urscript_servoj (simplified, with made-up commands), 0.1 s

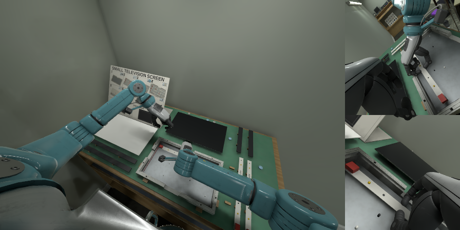R joints 55 -3 -92 82 9 -76 93, 426 125 15, 5 14 -99, 100 7 5, 5, tips 18 32 107, 18 60 108, 6 44 63. L joints 39 42 -25 91 86 -87 -61, 464 248 128, 1 -5 -100, -10 99 -5, 11, tips 18 -28 106, 18 -66 108, 6 -43 74. Torso joints 357. Base. Head 25 44. Camera 126 35 598, 65 31 -69, 43 -90 0
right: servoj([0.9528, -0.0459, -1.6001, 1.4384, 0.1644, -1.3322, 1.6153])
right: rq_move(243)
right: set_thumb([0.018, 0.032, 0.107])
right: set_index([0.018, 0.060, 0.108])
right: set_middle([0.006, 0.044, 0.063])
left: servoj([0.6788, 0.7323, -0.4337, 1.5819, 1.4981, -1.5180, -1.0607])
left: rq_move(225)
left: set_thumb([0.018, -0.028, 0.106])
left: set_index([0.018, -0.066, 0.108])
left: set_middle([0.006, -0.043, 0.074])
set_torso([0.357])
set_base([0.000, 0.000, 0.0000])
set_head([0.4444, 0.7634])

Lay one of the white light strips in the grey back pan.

right: servoj([0.9477, -0.0438, -1.6004, 1.4325, 0.1613, -1.3212, 1.6171])
right: rq_move(255)
right: set_thumb([0.019, 0.040, 0.103])
right: set_index([0.019, 0.053, 0.105])
right: set_middle([0.006, 0.045, 0.063])
left: set_thumb([0.017, -0.028, 0.106])
left: set_index([0.017, -0.065, 0.108])
